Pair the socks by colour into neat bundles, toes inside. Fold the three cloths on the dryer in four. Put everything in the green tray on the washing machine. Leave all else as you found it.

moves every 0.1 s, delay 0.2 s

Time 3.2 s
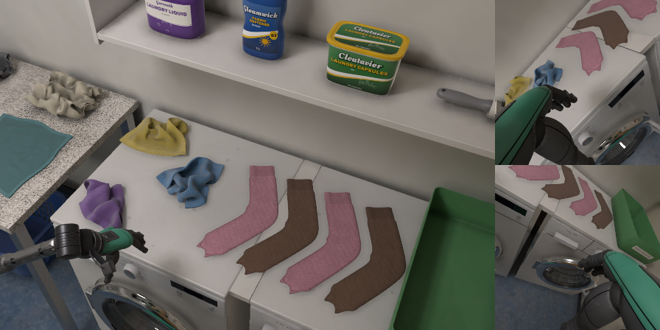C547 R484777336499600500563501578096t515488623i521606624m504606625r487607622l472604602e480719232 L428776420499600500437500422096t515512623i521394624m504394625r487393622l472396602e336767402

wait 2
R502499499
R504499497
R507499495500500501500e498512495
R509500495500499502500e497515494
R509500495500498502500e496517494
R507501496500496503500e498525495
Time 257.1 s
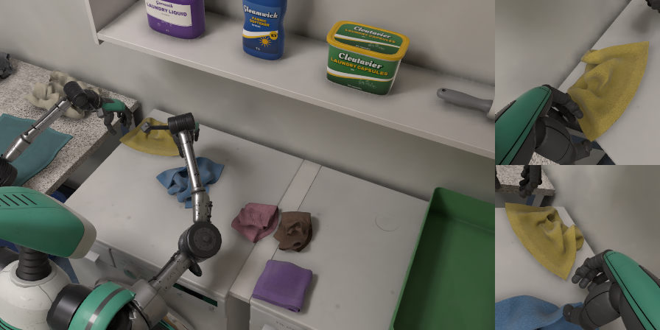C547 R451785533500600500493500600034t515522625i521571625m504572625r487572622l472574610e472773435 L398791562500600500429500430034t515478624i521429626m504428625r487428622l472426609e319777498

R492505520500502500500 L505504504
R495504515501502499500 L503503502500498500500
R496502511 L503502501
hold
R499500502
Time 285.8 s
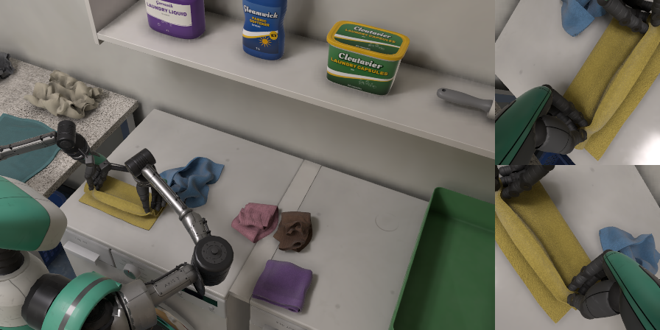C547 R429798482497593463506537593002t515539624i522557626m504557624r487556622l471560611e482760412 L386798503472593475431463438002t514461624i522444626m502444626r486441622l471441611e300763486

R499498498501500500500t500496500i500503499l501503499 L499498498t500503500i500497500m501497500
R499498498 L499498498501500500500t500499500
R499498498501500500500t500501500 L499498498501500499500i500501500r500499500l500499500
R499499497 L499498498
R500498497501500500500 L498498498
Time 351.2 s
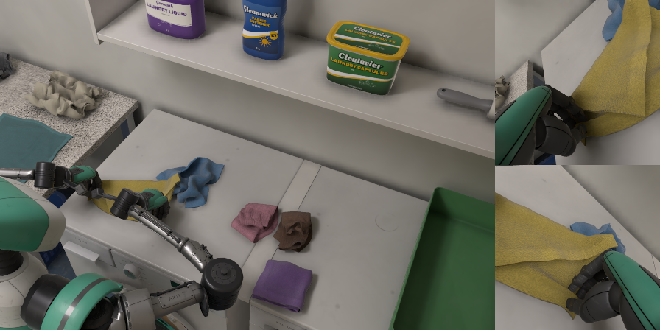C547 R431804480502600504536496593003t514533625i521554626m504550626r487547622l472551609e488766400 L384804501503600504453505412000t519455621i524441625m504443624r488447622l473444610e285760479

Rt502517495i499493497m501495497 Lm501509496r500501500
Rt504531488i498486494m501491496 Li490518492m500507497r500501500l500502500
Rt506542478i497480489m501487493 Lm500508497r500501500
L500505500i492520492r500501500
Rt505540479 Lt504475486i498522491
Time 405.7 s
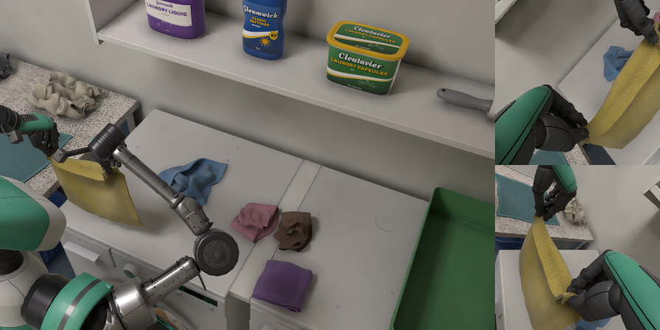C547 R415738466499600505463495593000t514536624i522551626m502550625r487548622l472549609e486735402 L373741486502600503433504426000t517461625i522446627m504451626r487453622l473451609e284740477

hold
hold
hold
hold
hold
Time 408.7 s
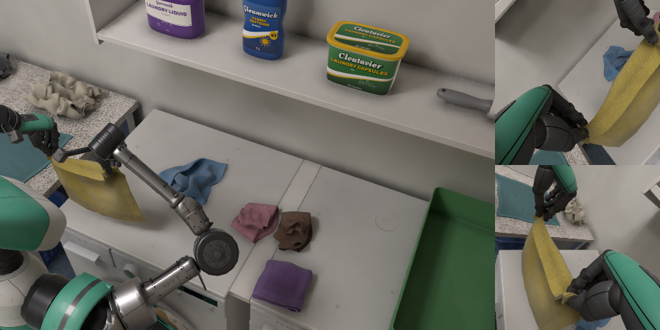C547 R415738466499600505463495593000t514536624i522551626m502550625r487548622l472549609e486735402 L373741486502600503433504426000t517461625i522446627m504451626r487453622l473451609e284740477

R498510496 L499506498
R497517495 L498510497
R497521495 L498512497
R497526496499501500500 L498514497
R498526497499502500500 L499516498
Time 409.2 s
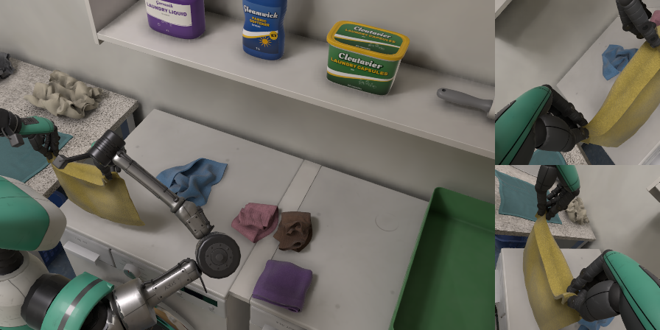C547 R414743465499600505463495593000t514536624i522551626m502550625r487548622l472549609e487736401 L373744485502600503433504426000t517461625i522446627m504451626r487453622l473451609e283741476

R499524499500502500500 L500516500
R501521502500502501500e504507494 L501516502
R505517510500503500500 L505514510e499503499
R510514519500504500500 L509513519e502503502
R512512525500504500500 L512511525e507503505
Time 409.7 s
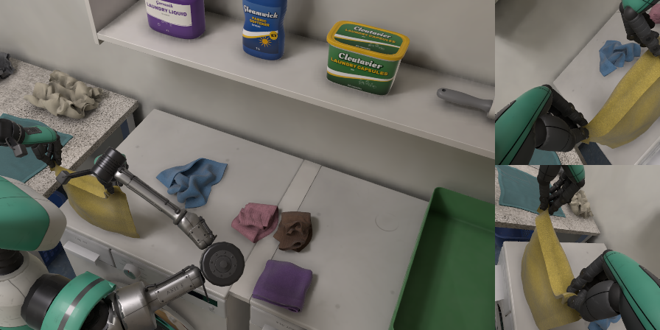C547 R414756465498600504467495594000t514536624i522551626m502550625r487548622l472549609e490742398 L373753486502600503433503426000t517461625i522446627m504451626r487453622l473451609e280745475

R513513526500504500500 L513513526e508506507
R513510525500504500500 L513511526e510504507
R513510524500503500500 L512510525e510505507
R512509524501503500500 L512509524e508504506
R512510524501503500500 L511510523
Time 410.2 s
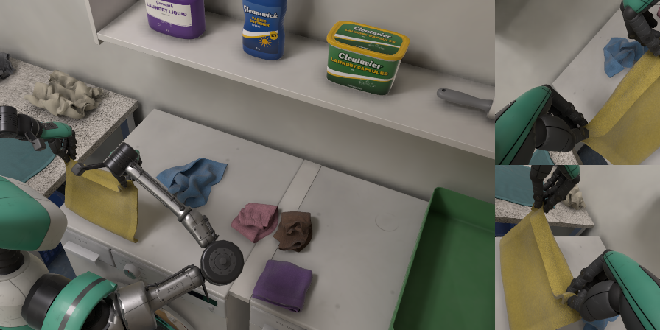C547 R420761477498600504473496596000t514536624i522551626m502550625r487548622l472549609e489745401 L379759498502600502432503426000t517461625i522446627m504451626r487453622l473451609e283746477

R511513522500503500500 L511512522
R511514522500502500500 L511513522
R511516521501502499500 L511514522
R511516521501503499500 L510516521
R510516520 L510517520
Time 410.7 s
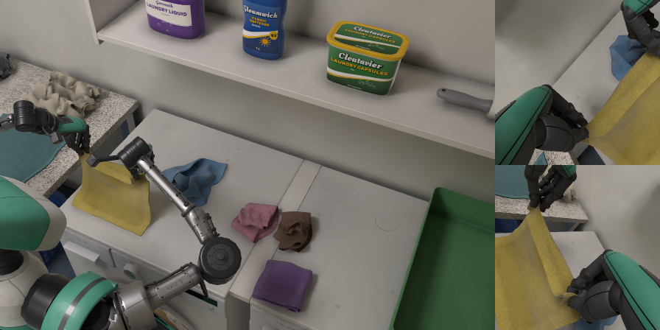C547 R425767488498600504477496597000t514536624i522551626m502550625r487548622l472549609e487748404 L385765510502600502432503426000t517461625i522446627m504451626r487453622l473451609e287748480

R510518519500502500500 L510518519
R509519519500503500500 L509519519
R509519518500503500500 L509520518
R508518517501503500500 L508520517
R509519516501503500500 L508521516
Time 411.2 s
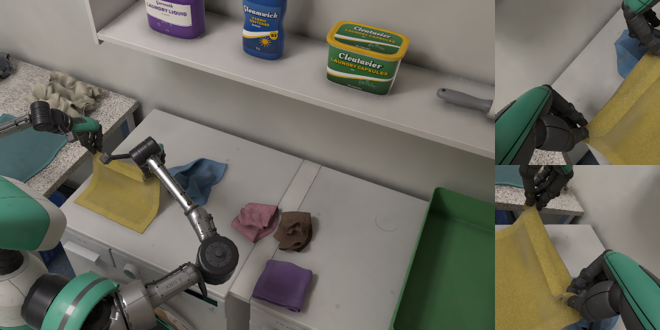C547 R431777499499600504482496598000t513536624i522551626m502550625r487548622l472549609e485752408 L390775521502600502432503426000t517461625i522446627m504451626r487453622l473451609e293753483

R508520515500503500500 L508522515
R507520514500503500500 L507523515500499500500e505505502
R506520513500503500500 L507524514
R506520512501503500500e498505503 L506524512
R505518510501503500500 L505523510
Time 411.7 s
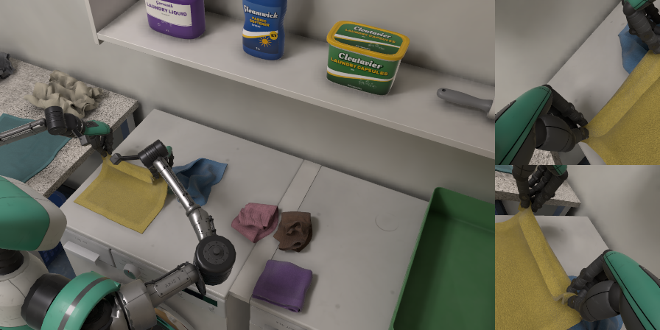C547 R434787506499600504486496599000t513536624i522551626m502550625r487548622l472549609e484756410 L394786528502600502433503426000t517461625i522446627m504451626r487453622l473451609e296756484

R505516508500503500500 L503520508
R503512506500503500500 L503514506
R502509504 L502511503
hold
hold
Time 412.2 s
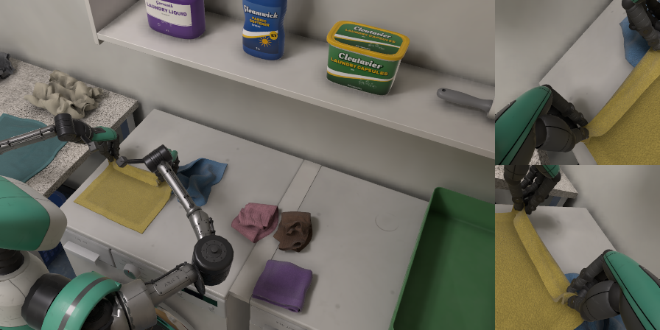C547 R436795511499600505491495599000t513536624i522550626m502550625r487548622l472549609e482759412 L396796532502600502433503426000t517461625i522446627m504451626r487453622l473451609e298759485

L500499500
hold
L500500500
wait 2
R501500501 L500501501
R501501503500501500500 L501502503
R502503505 L503505505
R504504507500501500500 L504508508500500499500
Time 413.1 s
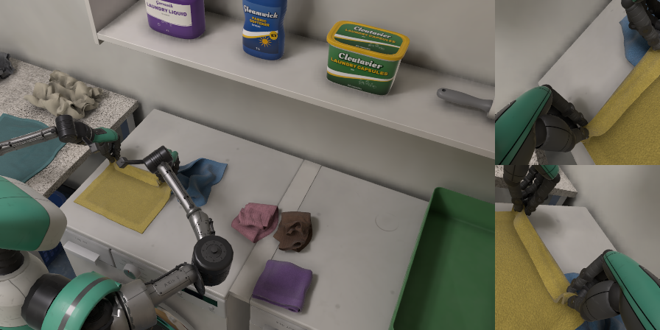C547 R437795511499600505491495599000t513536624i522550626m502550625r487548622l472549609e482759412 L396797533502600503433503426000t517461625i522446627m504451626r487453622l473451609e298760485

R505504508501501500500 L504509509
R504504509501501500500 L504509509
R503503507 L504507507
R503503505500501500500 L503505506
R502501503 L502503503
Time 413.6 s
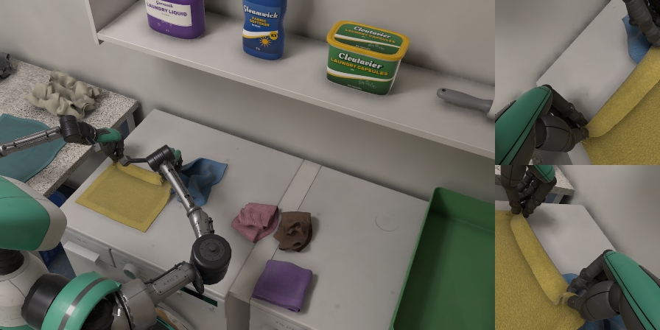C547 R439797515499600505493495600000t513536624i522550626m502550625r487548622l472549609e481760414 L398801537503600502433504426000t517461625i522446627m504450626r487453622l473451609e301762486

hold
L500500500
hold
hold
Rt506537481i497479490m503490495r501500500l500501500 Lt503461479i497524489m501512493r500499500l499499501
Rt504521491i498493496m502500498r500509501l498508501 Lt501479490i498510495m500500497r499491501l498492502
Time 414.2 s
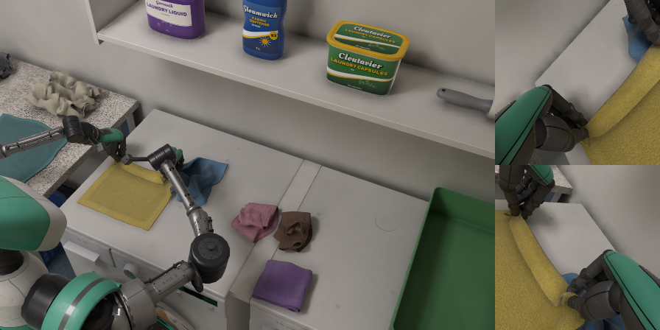C547 R439798517499600505494495600000t513536624i522550626m502550625r487548622l472549609e480760414 L399802538503600503433504426000t517461625i522446627m504450626r487453622l473451609e302762486

Rt502496499i499512500m501514500r500521502l498517501 Lt498506498i499491498m500485500r499483501l499480501
Rt502484500i500519500m500521500r500521500l500522500 Lt498520500i500482499m501478500r500476500l500480500
Rt502481500i500521499m502518500r501515499 Lt498523501i500483499m501480500l501484499
Rt500486500i500514499r500508499l501509499 Lm501487500l501491499
Rt500496500i500505500l501504500 Lt500505500i500497500m501495500
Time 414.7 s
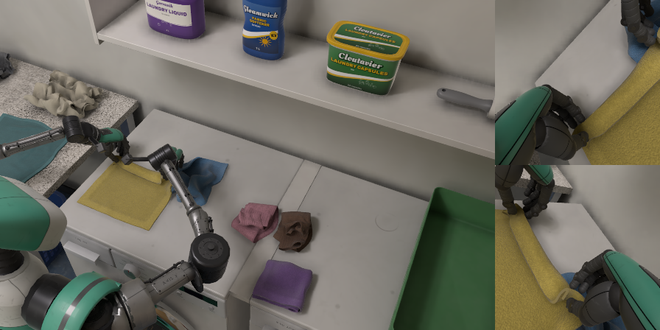C547 R439798517499600505494495600029t515524624i521568626m503570625r487570622l471571610e480760414 L399802538503600503433504426030t515475625i521430626m504431625r487429622l472429610e302762486

Rl501502500 Lm500499500
Lt500499500m500501500
hold
Lt500499500
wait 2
R502498502 L500498502
R504496503500500499500 L500496504
R504492503 L501491505
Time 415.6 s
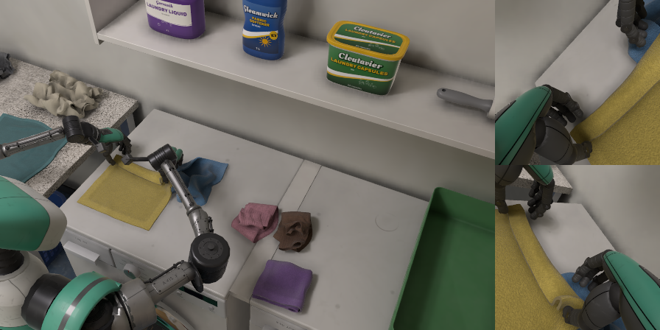C547 R439798517499600505494495600038t515520624i521573625m505574625r487574622l473575609e480760414 L399802538503600503433504426038t515480625i521427626m504427625r487426622l472425609e302762486

R503487502500501500500m499499500 L501486503
R502481500500503500500 L500480501501499500500e502490502
R501478499500504500500 L499478500501498500500e502488502
R500482498500506500500 L499480499500497500500
R500487496500507500500 L499484496500496500500
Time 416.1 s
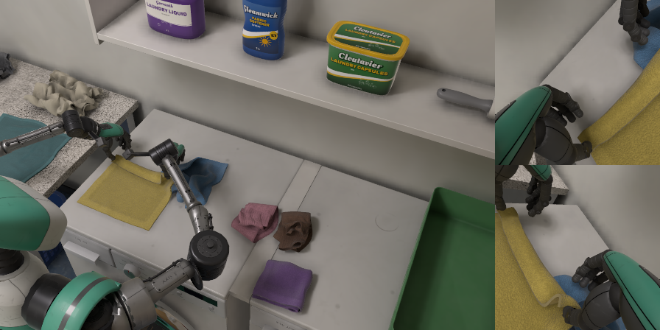C547 R441792518500600505496495600038t515520624i521573625m504573625r487574622l473575609e480757415 L399796540503600503434504425037t515480625i521427626m504427625r487426622l472425609e303759487

R498492490500509500500 L496489490500496500500
R496494484500510500500e505493494 L492491484500496500500
R492496478499511500500 L489493479500495501500
R491497476499512500500 L489494477500495501500
R492501477499512500500 L490499477499496500500
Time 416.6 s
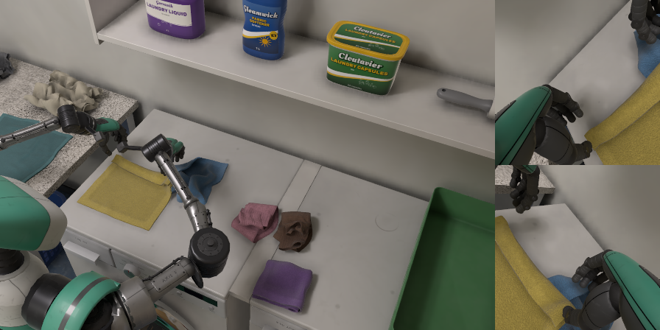C547 R440787514501600505509495599037t515520624i521573625m504573625r487574622l473575609e481755414 L397790537503600503438504422037t515479625i521427626m504427625r487426622l472425609e301757486

R493503479499511500500 L491502480499496500500
R493508480499510500500 L492507481500496500500
R494512481499509500500 L492510483500496500500
R494515485499508500500 L494512486500496500500
R496515490500507500500 L495513490500496500500
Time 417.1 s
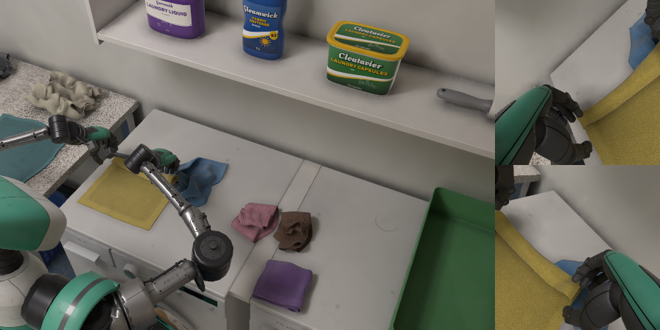C547 R437788503502600504528496596037t515520624i521573625m504573625r487574622l473575609e483754411 L392789526502600504445504417037t515479625i521427626m504427625r487426622l472425609e295757484

R497516494500505500500 L497514494
R499516496500503500500e500503500 L498514497
R499513498500502500500 L500511498500499500500
R500509499 L500509499
R500505500
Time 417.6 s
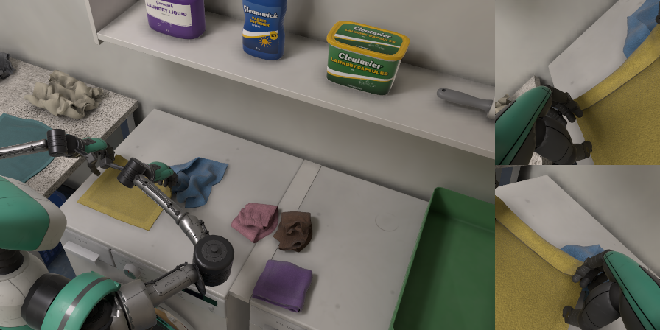C547 R435796498502600504538496592037t515520624i521573625m504573625r487574622l473575609e483757411 L390796521502600504449505414037t515479625i521427626m504427625r487426622l472425609e292759483

L500501500
hold
hold
R499500502500499500500t500502500i500498500r500496500l500496500 L500500500t500497500i500502500m500501500r500502500l500501500
R497501504500497500500t500510499i500494499m500498500r500494500l500494500 L500501500500501500500t501492498i500505499m500502499
R496502506500494500500t500502500i500498500m501500500r500497500l500498500 L501503501499502500500t500499500i500501500m500501500l500501500
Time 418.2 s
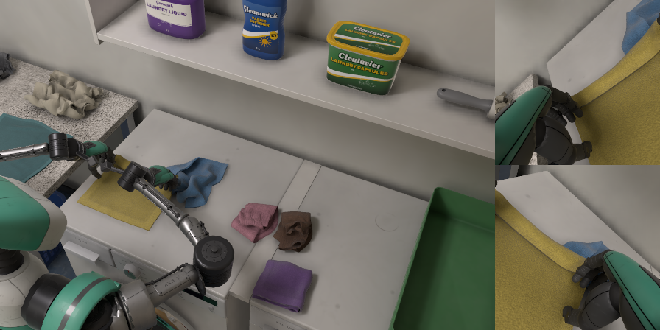C547 R435799498502600504539496592037t515520624i521573625m504573625r487574622l473575609e483758411 L390798521502600504450505414037t515479625i521427626m504427625r487426622l472425609e292760483

R495503508500493500500t501510498i500494499m500497500r500496499l500496500 L501504502499502501500
R494503510500492500500t500496500i500502500m500500501r500503500l500503500 L501504502500502501500
R494503510500492500500t500496501 L501503501500502500500
R495502507500493500500m500501500 L501503501500502500500
R497501505500495500500 L501502501
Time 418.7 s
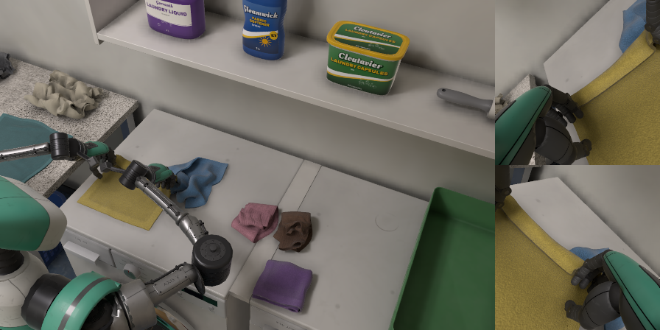C547 R432800502502600504529496596028t516526623i521569625m504571625r487570622l473572609e482759412 L391800522501600503447504415034t515477625i521428626m504428625r487428622l472426609e292761483

L501501500500501500500
R499500501 L500500500
hold
hold
hold
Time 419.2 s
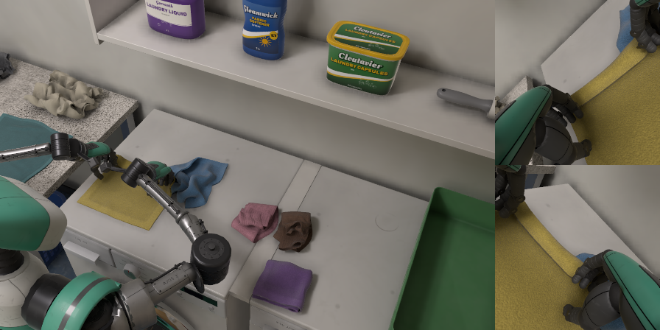C547 R431801504501600504523496597034t515522624i521571625m504572625r487572622l473574609e481759413 L391801522502600503445503416034t515478625i521428626m504428625r487428622l472426609e293761483

R501503500 L500503499
R501508500 L500508500
R500512500 L500511500
R500513500 L500511500
R500511500 L500509500
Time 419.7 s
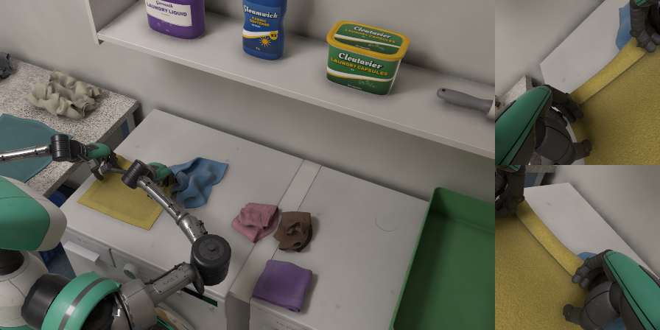C547 R431803504501600504523496597034t515522624i521571625m504572625r487572622l473574609e481760413 L391803522502600503445503416034t515478625i521428626m504428625r487428622l472426609e292762482

R500510499 L500508500
R500509500t500499500
R501507501 L500507501t501501500
L500506501m500501500
R501506501t501497501 Lt502502500
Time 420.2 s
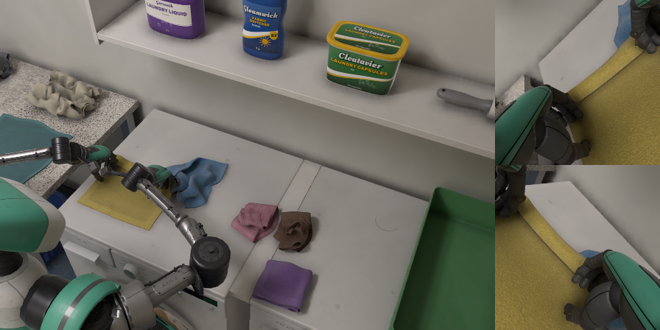C547 R431804503501600504523496597032t515524624i521571625m504572625r487572622l473574609e481761413 L391804522502600503445504416034t514477624i521428626m504428625r487428622l472426609e293763482

Li500501499
R501505501 L500505501t502502501
hold
R500505500t501497501 Lt502501501r500501500l500502500
R500505500 L500505500t501495499i500502500m500502499r500505500l500506500
Lt501490498i500504499m500503499
Rt501496501m501500501 Li500504500r500504500l500504500
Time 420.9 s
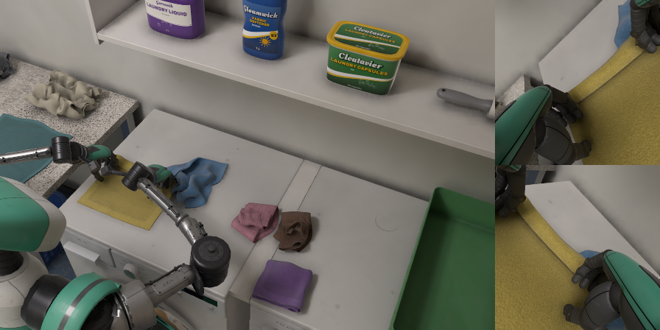C547 R431804503501600504523496597033t515523624i521571625m504571625r487572622l473574609e481761413 L391804522502600503445504416033t514478624i521429625m504429625r487429622l472427609e293763482

Lt501495499
Lt501500501m500501501r500502500l500502500
Rm500501500 Lt500503501i500500501r500502500l500502500
Lr500502500l500502500
Rt500502500i500498500m499496499r500496500l500497500 Lt501498500i500502500m500502500r500503500l500503500
Rt500505500i500496501m499495500r500494500l500495500 Lt502486496i500509497m500506498
Ri500496500m500495500r500494500 L499505500t503473490i499516495m500509497
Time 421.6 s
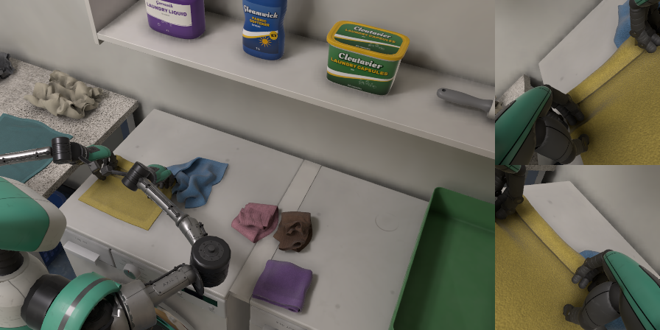C547 R431804504501600504523496597033t515523625i521571625m504571626r487572622l473574609e481761413 L391805522502600504445504416021t515470623i521433625m504433625r487436622l472434609e292763482

Rt500505500i500495500m500495500r500494500l500495500 Lt504470486i499517494m500510497r500502500l500502500
Rt500505500i500494500m500494500r500494500l500495500 L500504500t503478489i499514495m500508498r500502500l500502500
Rt500505500m500495500r500494499l500495500 L500505500t503479489r500503500l500503500
Rt500506500i500494500m500495500r500494499l500495500 Lt503478488i500516494m500507498r500503500l500503500
R501505501t500506500i500494500m500494500r500494500l500495500 Lt503477488i500517494m500508498r500503500l500503500
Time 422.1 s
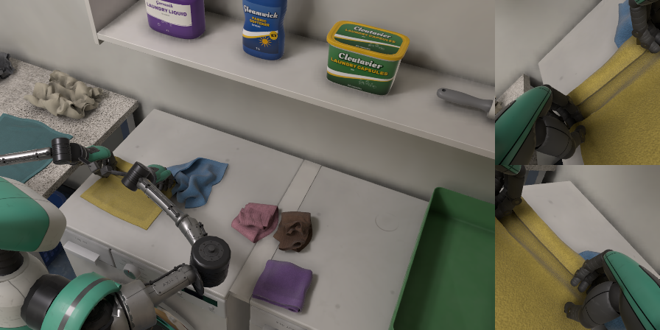C547 R431804503501600504523496597022t515527625i521565626m504564625r487563622l473566609e481761413 L391805522502600504445504416001t516456620i520440623m504440623r487439622l473437609e292763482

Rt501506500i500494500m500494500l500495500 L500506501
Rt501506500i500493500m500494500r500495500l500495500 Lt503476488i499518494m501508498r500502500l500502500
Rt501506500i500493500m500494500r500494500l500495500 Lt503475487m501508497l500502500
Rt500506499i500493499m500494499r501494500l500495500 Li499519493m501509497r500502500l500502500
Rt500507499i500491498m500493499r501494500l500494500 L500506500t503474486r500502500l500502500
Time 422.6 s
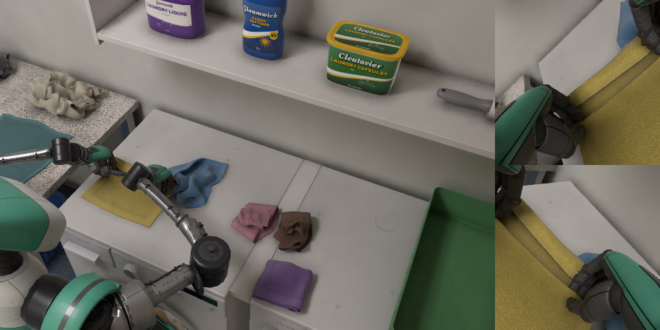C547 R431804504501600504523496597006t515534625i521557626m504555626r487555622l473559609e481761413 L391805522502600504445505416000t517457620i521441624m504442624r487443622l473441609e292763482

R501506500t501511497m500496498l500493500 Li499520492l500502500
Rt503526490i498485494m501493496 L500506500t503473485m500509496r500502500
Rt505539480i497477489m501489493 Ll500501500
Rt506541477i498476488m501487493 Lt501472485m500509497l500501500
Rt506540478m502488494 Ll500501500
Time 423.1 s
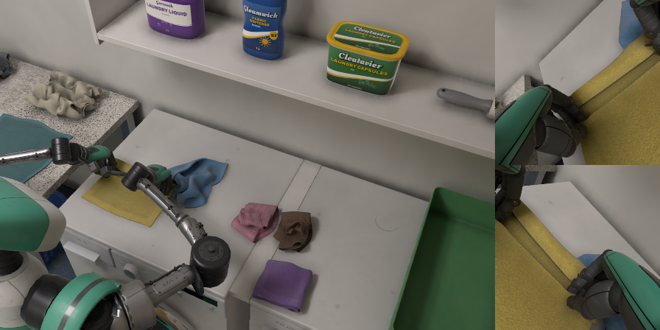C547 R431804504501600504523496597000t515537625i521552626m503552626r488547622l473549610e481761413 L391805522503600504445505416000t519457621i525442625m504444624r487446622l473444609e292763482

Li494520492r500501500l500501500
L500505500t501472485i494521492m501507497r500502500l500502500
Lt502472484i497522491
L499506501i502524490
L499506501t503471484l500501500
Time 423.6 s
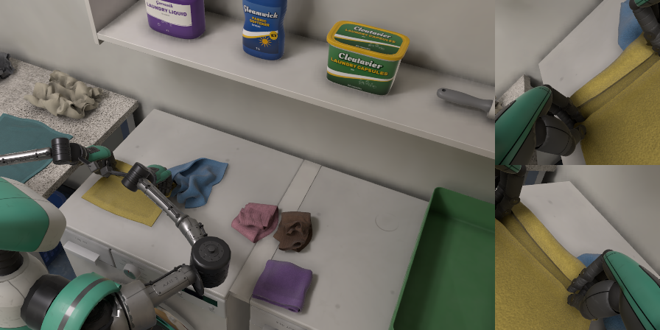C547 R431804503501600504523496597000t515539624i521552626m502550625r488546622l473548609e481761413 L392805522503600504445505417000t516456621i518440625m504448623r487448622l473446609e292763482

hold
Lm501507497
Lr500501500
hold
R501503500 L498504501
R500500500 L498501501
R500495499 L498496500
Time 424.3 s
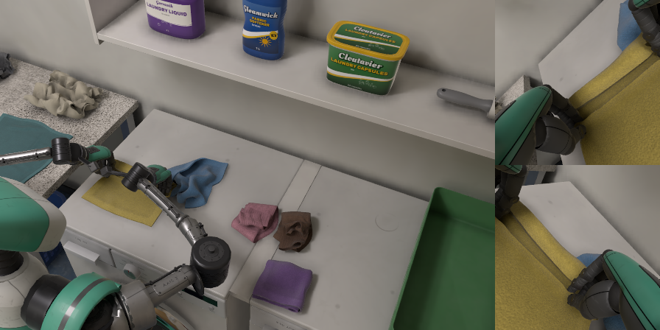C547 R431804503501600504523496597000t515539624i521552626m502550625r488546622l473548609e481761413 L392805522503600504445505417000t517455622i517440626m504448624r487450622l473447609e292763482

R499491498 L498491499i503525490
R499486497 L498486498l500501500
R497484496499501501500 L498483497t503471483
R498484496 L498483497499500501500m501508496
R498486497 L499486498t502470483r500501500
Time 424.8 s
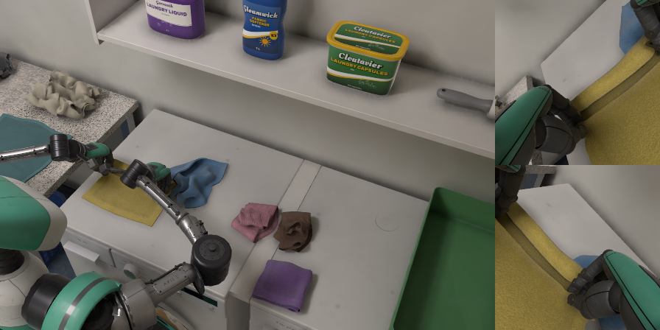C547 R431800503501600504524496597000t515539624i521552626m502550625r488546622l473548609e482760413 L391801521502600503445504416000t518455622i518440626m504448624r487450622l473448609e292762482

R499490498 L499490498
R499493498 L499493499
L499496499i501526489
Lm500509495
Ll500501500
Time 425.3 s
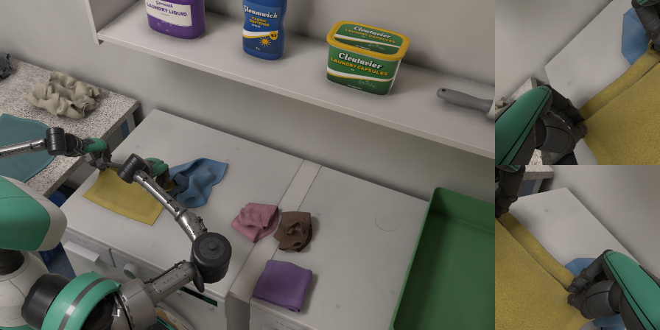C547 R430794501501600503524497597000t515539624i521552626m502550625r488546622l473548609e482758413 L390795521501600502445503416000t518455622i519440626m505448624r487451622l473448609e292760483

Lt501469482
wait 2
R500496500 L500496499
R499493500 L500492499
R499487499 L501487499500501500500
R499483498 L501483498
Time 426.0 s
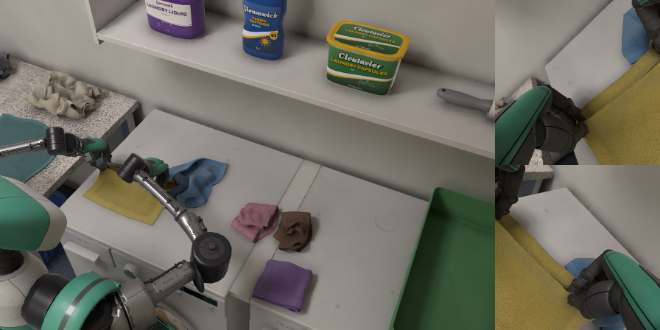C547 R430794501501600503524497597000t515539624i521552626m502550625r488546622l473548609e482758413 L390795520501600502445502416000t520455622i521440626m505449624r487451622l473449609e292760483

R499479498e499488502 L500479498501502499500
R498477499 L500476498
R499476499 L500475499500502500500
R499475499 L500475499e503489502
R500475500 L500475500500502500500e502488501
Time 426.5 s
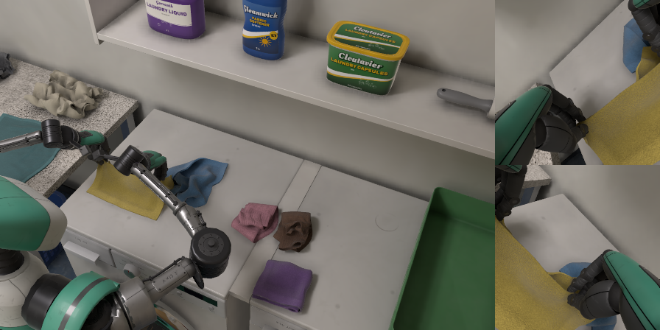C547 R430786501501600503524497597000t515539624i521552626m502550625r488546622l473548609e481753414 L390786520502600503444504417000t520455622i521440626m505449624r487451622l473449609e292757483

R500475500 L500475500
R500477500 L501477500
R500481500 L501481500500501500500
R501485501 L501485501
R501489501501500500500 L500489501
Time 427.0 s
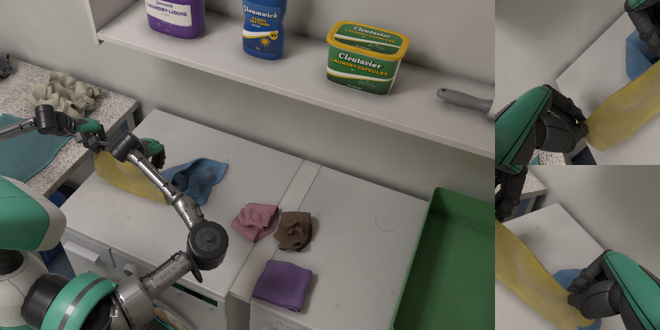C547 R429773501501600503524497597000t515539624i521552626m502550625r488546622l473548609e480748415 L390773520502600503442504419000t520455622i521440626m505449624r487451622l473449609e294752484

R500494500
hold
hold
hold
hold
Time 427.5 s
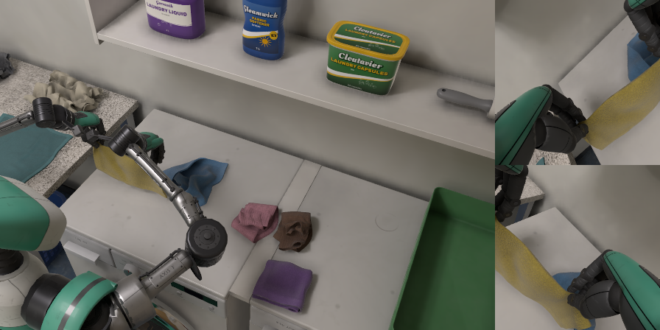C547 R430769501501600504524496597000t515539624i521552626m502550625r488546622l473548609e479746415 L391769520502600503441504419000t520455622i521440626m505449624r487451622l473449609e296751484

hold
hold
hold
hold
hold
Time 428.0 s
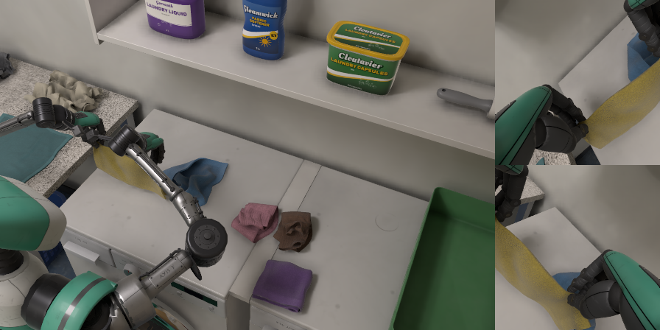C547 R430769501501600504524496597000t515539624i521552626m502550625r488546622l473548609e479746415 L391769520502600503441504419000t520455622i521440626m505449624r487451622l473449609e296751484

hold
hold
hold
hold
hold
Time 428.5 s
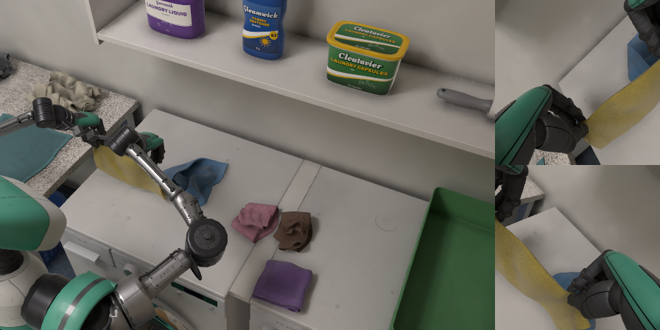C547 R430769501501600504524496597000t515539624i521552626m502550625r488546622l473548609e479746415 L391769520502600503441504419000t520455622i521440626m505449624r487451622l473449609e296751484

hold
hold
hold
R502500504 L502499503500501500500
R504500507 L505500508
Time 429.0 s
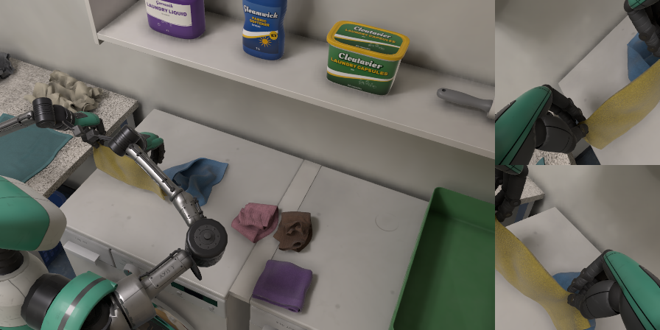C547 R430769501501600504524496597000t515539624i521552626m502550625r488546622l473548609e479746415 L391769520502600503441504419000t520455622i521440626m505449624r487451622l473449609e296751484

R506501510 L507501511500502500500
R507503511 L507503511500503500500
R504510506 L504509506500504500500
R501516500500499500500 L500515500500505500500
R497516493 L496516494500504500500
